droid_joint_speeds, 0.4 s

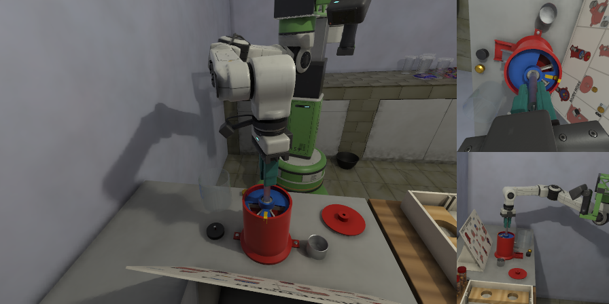R joints 23 101 -101 60 -75 86 85, 932 102 232, -1 0 -100, 77 64 0, 15. Torso joints 407. Base. Camera 1301 224 536, -73 -45 -51, -48 87 -7

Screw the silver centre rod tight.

[0.00, 0.02, -0.04, 0.00, 0.05, -0.02, 2.11, 0.90, 0.000, 0.000, 0.000, 0.000]
